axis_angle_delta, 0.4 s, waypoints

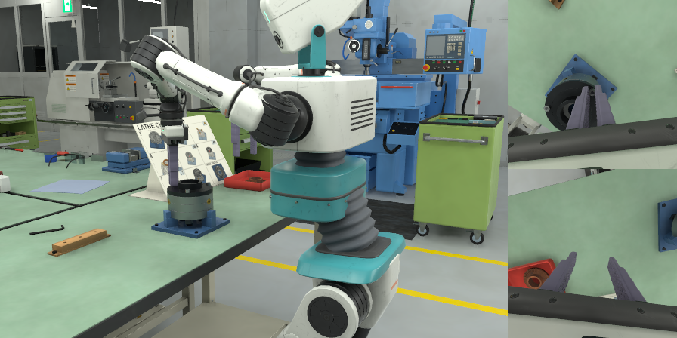R 424 -260 979, 0 0 -100, 35 94 0, 64. L 482 51 931, 0 0 -100, 74 -67 0, 12. Base. Camera -457 1191 1256, 49 -85 -20, -86 -50 0

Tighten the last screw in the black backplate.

right position: 0.0 0.0 0.0; rotation: -0.91 -0.39 0.16 0.1; gripper: 6.5
left position: 0.0 0.0 0.0; rotation: 0.00 0.00 -1.00 18.5; gripper: 0.0
base: 0.0 0.0 0.0
